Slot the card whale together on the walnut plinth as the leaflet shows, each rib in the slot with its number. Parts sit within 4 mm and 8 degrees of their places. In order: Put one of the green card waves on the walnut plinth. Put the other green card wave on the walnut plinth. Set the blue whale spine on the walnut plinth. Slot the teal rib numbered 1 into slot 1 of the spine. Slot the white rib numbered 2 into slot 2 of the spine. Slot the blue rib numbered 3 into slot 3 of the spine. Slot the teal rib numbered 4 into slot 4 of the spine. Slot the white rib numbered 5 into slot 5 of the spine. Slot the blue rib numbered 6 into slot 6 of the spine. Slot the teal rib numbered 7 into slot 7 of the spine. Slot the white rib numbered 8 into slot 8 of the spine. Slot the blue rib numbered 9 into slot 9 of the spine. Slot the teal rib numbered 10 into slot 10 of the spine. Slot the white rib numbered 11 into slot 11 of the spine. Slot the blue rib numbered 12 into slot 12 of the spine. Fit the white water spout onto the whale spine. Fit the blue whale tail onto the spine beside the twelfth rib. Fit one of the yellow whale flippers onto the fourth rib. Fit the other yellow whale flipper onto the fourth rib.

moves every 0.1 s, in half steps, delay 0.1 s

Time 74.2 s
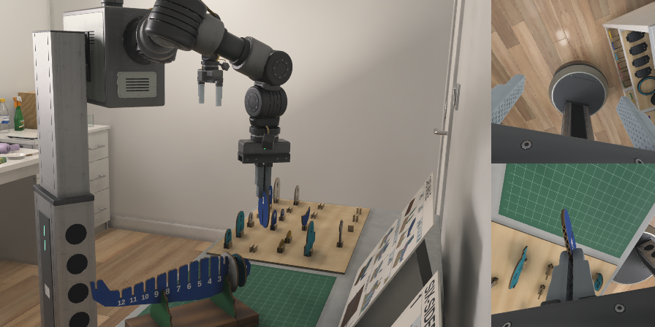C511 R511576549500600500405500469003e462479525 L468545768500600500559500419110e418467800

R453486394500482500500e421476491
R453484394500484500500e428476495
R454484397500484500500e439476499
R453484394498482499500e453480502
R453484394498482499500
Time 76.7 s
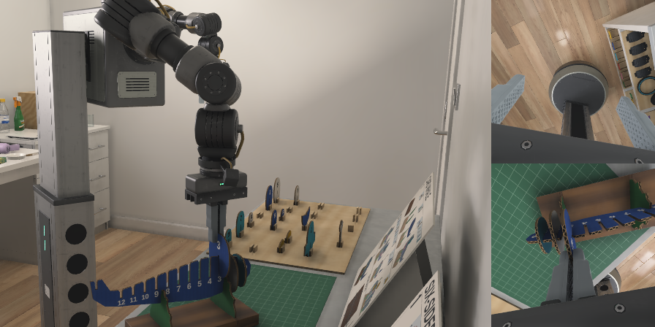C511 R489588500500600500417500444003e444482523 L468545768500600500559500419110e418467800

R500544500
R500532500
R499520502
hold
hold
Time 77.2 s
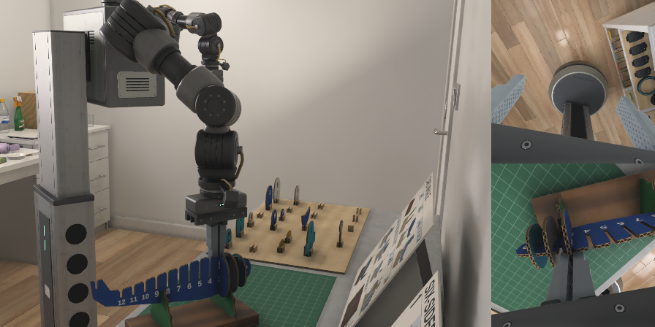C511 R490595500500600500417500444003e446487523 L468545768500600500559500419110e418467800

R498500499
hold
R500500500502500501510
hold
hold
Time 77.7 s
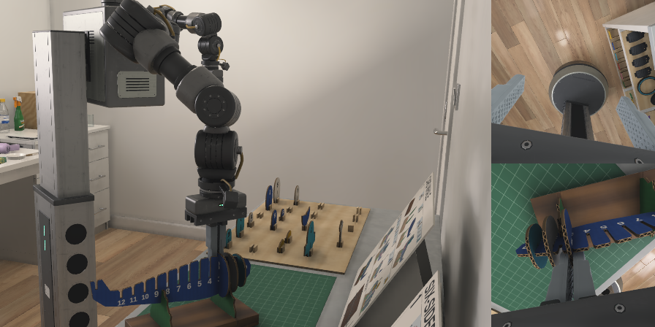C511 R489595500500600500417500444013e447487523 L468545768500600500559500419110e418467800

hold
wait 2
R500484500
R499466502
R503448509500502500500
R512440521500506500511e489466503
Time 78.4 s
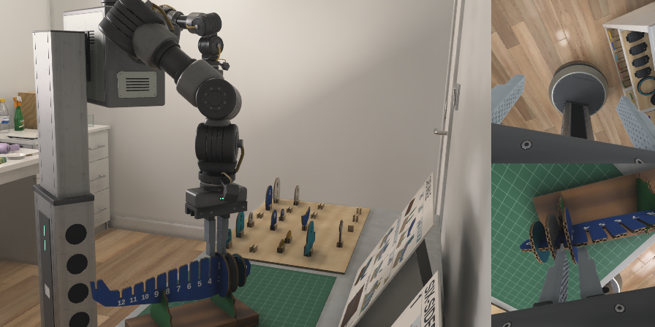C511 R490589501500600500417500445013e445482523 L468545768500600500559500419110e418467800

R530460550500514500500e497484501
R548490577500522500500e519508500
R561508591500526500500e536518499
R561512591500526500500e540524500
R561512591500528500500e547528503
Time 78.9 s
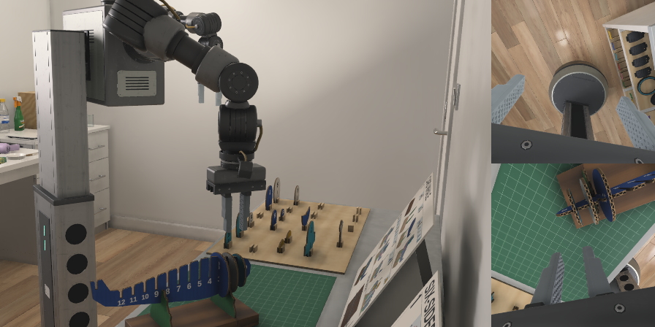C511 R502585520500600500408500461024e450483523 L468545768500600500559500419110e418467800

R558510593502528501500e558528504
R557508590502526501500e565522509
R559510591500526500500e572520511
R556514592500526500500e575524514
R560510593500528500500e579518522
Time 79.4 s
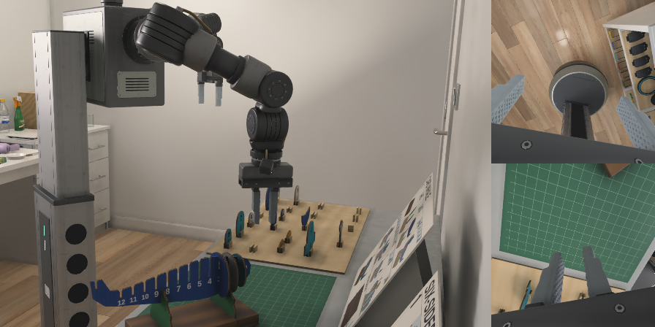C511 R517588544500600500401500485024e467489526 L468545768500600500559500419110e418467800

R559512591500528500500e584516527
R559510591500526500500e590512534
R557510590500526500500e590508540
R557510590502526501500
R560510593502528501500
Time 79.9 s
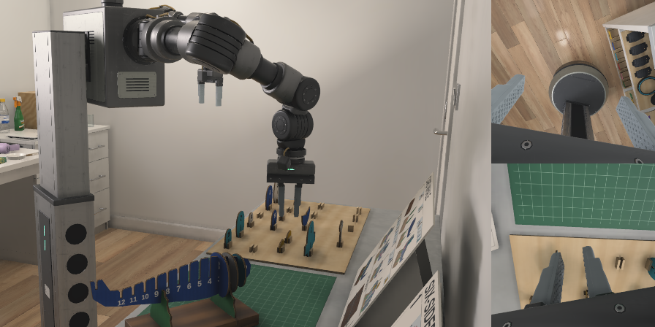C511 R533591568500600500400500510024e491492536 L468545768500600500559500419110e418467800

R557512590500528500500
R555510588500526500500
R553512583500524500500
R534520555500516500500
R515526526
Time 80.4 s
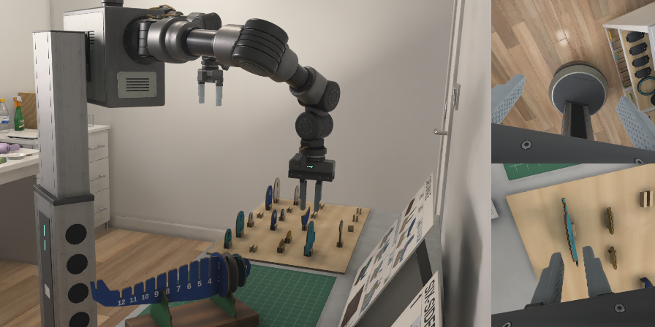C511 R546595589499600500405500531024e511494551 L468545768500600500559500419110e418467800

R504518506501502498500
hold
hold
hold
R500516500
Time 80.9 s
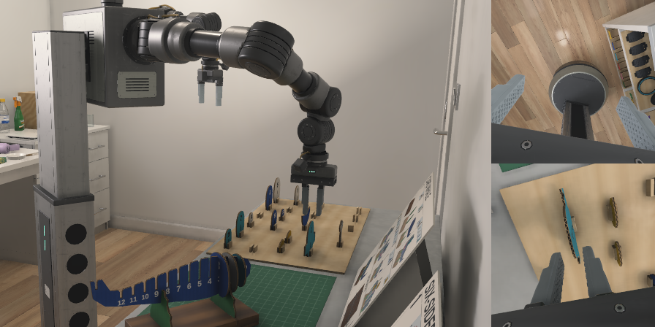C511 R547598590500600500405500532024e512494552 L468545768500600500559500419110e418467800

R500532500
R500540500
R500538500500498500500e517502518
R501524498e509502511
Re503498503
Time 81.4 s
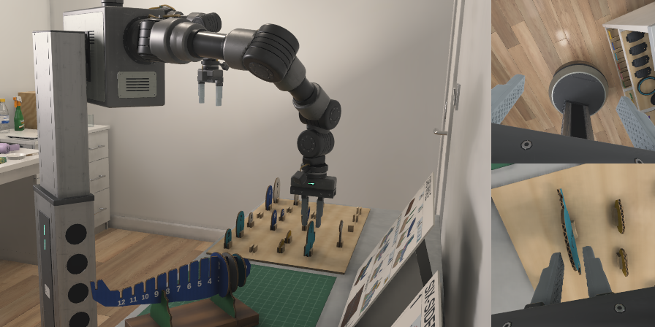C511 R547606590500600500405500531024e516496556 L468545768500600500559500419110e418467800

hold
R499498502500500500476
hold
hold
hold
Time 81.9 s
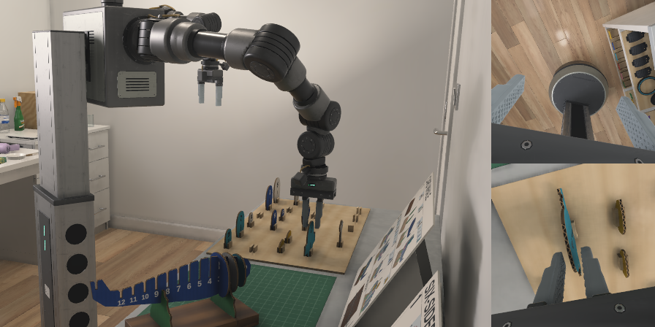C511 R547606590500600500405500531006e516496556 L468545768500600500559500419110e418467800

hold
hold
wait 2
R500482500
R499460497
R491436489500496500500
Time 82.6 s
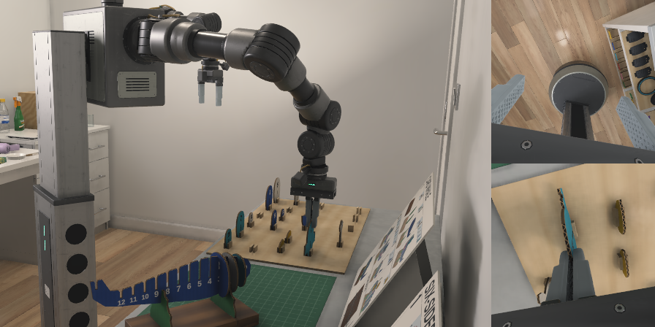C511 R547604590500600500405500531003e514495554 L468545768500600500559500419110e418467800

R480424472500492500500
R461434445500486500500
R446452421500478500500
R439468411500474500500
R436474405499474502500
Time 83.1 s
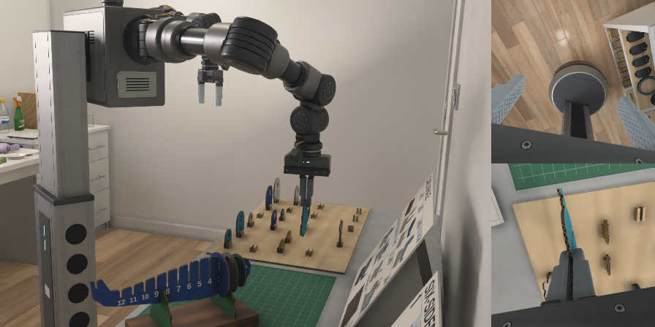C511 R538588577501600500402501519003e495492538 L468545768500600500559500419110e418467800

R434478405499474502500
R435478409500474500500e405474456 Le500500500
R438476408500474500500e409462464
R438472408500474500500
R438474406500474500500
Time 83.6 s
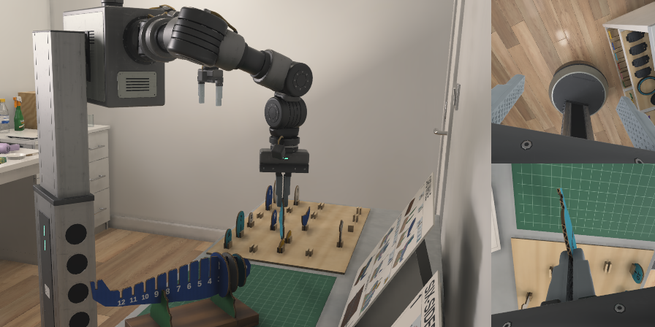C511 R522582552500600500400500495003e470486527 L468545768500600500559500419110e418467800

R436476405500474500500
R438476408500474500500e418476488
R438476408498474499500e420476493
R438476408498474499500e434476497
R438474408499474502500e437468500
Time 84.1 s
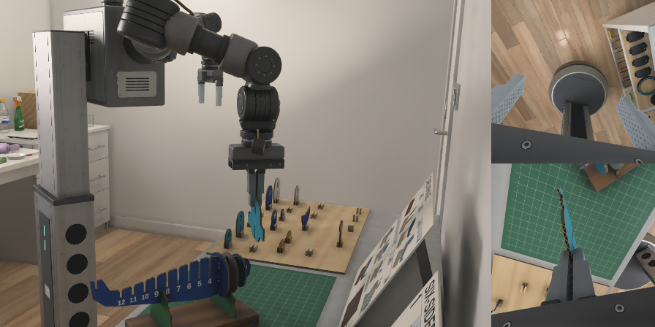C511 R505575527500600500404501471003e448479524 L468545768500600500559500419110e418467800

R438474406500474500500e446466503
R438476406498472499500e452472505
R439474409498474499500e465472505
R443482418499476502500e477478505
R460500443500484500500
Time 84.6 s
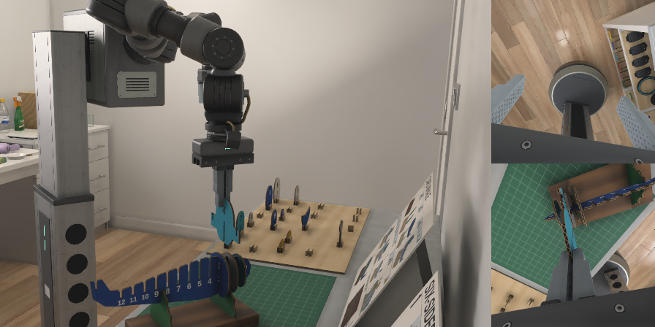C511 R489568503500600500414500450003e438472525 L468545768500600500559500419110e418467800

R480518470500492500500
R495516490
hold
hold
R499500502
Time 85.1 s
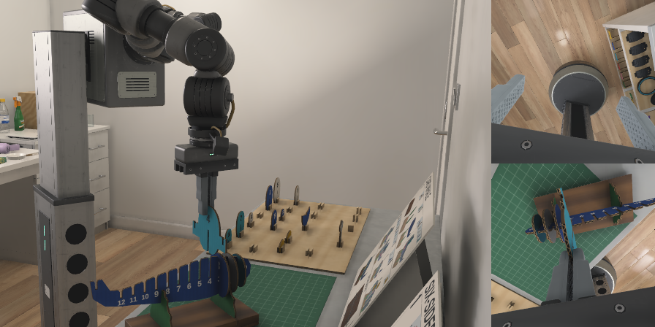C511 R485571497500600500417500445003e437473525 L468545768500600500559500419110e418467800

hold
R502506501500498500500
R502512501
R502516501
R500518500
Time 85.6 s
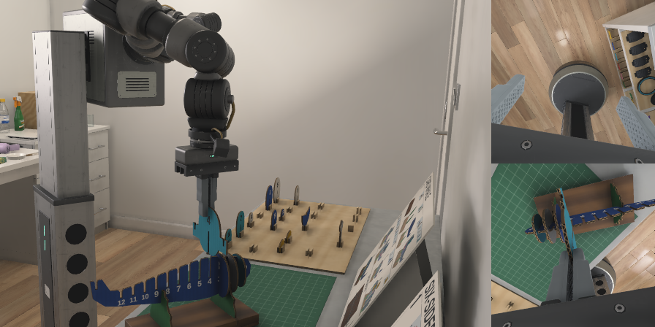C511 R485572497500600500417500444003e438474524 L468545768500600500559500419110e418467800

R500524500
R500532500
R500540500
R500544500
R500546500
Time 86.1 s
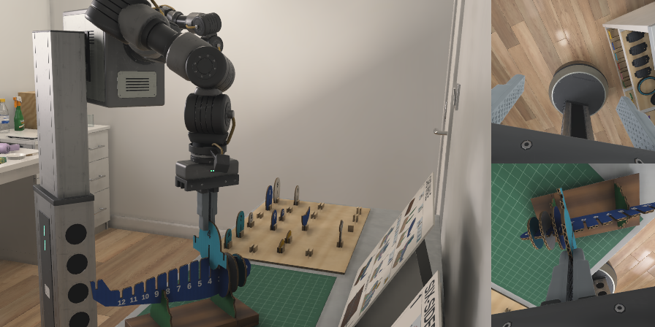C511 R485581497500600500417500444003e440480523 L468545768500600500559500419110e418467800

R500544500
R500544500
R499542502
R500532500
R500522500
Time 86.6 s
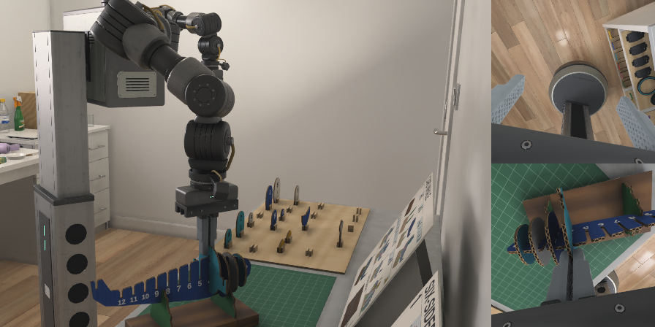C511 R485592497500600500417500444003e442487523 L468545768500600500559500419110e418467800

R498512499
hold
hold
hold
R500500500500500500510
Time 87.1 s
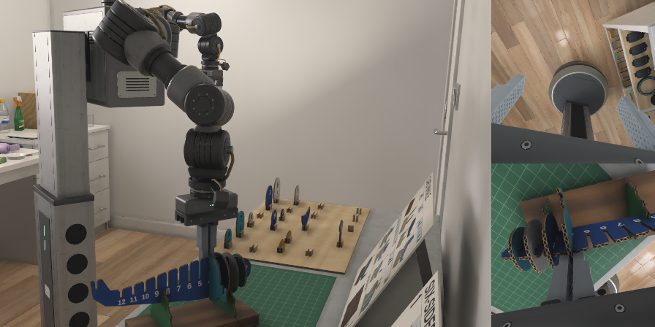C511 R485594497500600500417500444003e443488523 L468545768500600500559500419110e418467800

hold
hold
hold
hold
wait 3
R499484502e490496499
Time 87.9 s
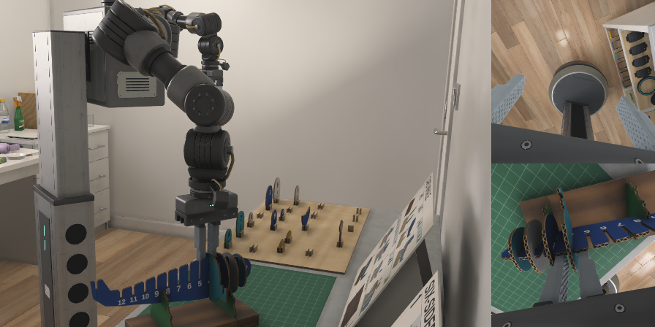C511 R485595497500600500417500444013e443488523 L468545768500600500559500419110e418467800

R499464502
R502442507
R508430520500502500500
R522444549500506500500
R535466579500510500511
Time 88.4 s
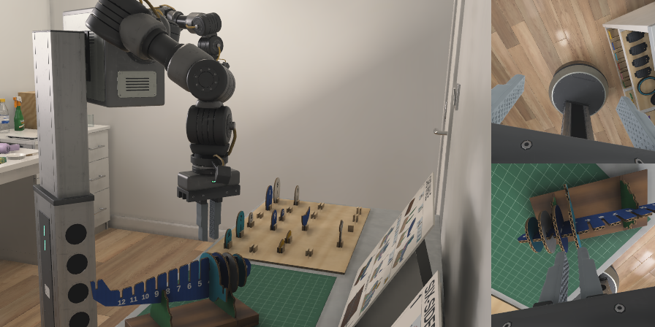C511 R487581502500600500416500446013e439480524 L468545768500600500559500419110e418467800

R546490597502512501500
R547502600502514501500e526516498
R549508602502514501500e530524497
R549508602500512500500e545522498
R548508604500512500500e553518498
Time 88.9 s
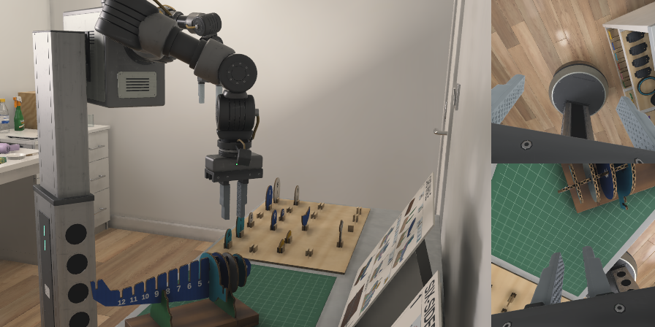C511 R499581528500600500410500456024e446483523 L468545768500600500559500419110e418467800

R548506604500512500500e563518502
R546510603502514501500
R547508602502514501500
R545508601500512500500
R544508605500512500500e594518522
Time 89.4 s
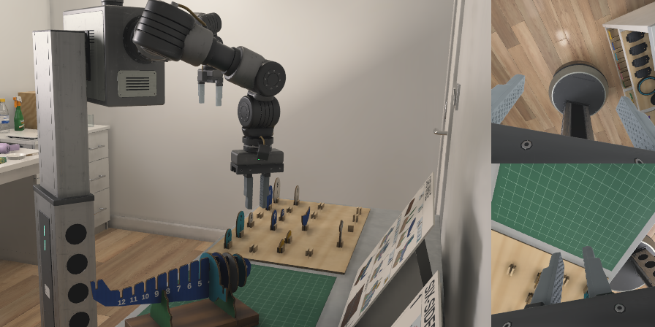C511 R512583555500600500406500467024e466487526 L468545768500600500559500419110e418467800

R539506605502514501500e592522528
R537506605502514501500
R537508607500512500500
R534508608500512500500
R530508607500514500500
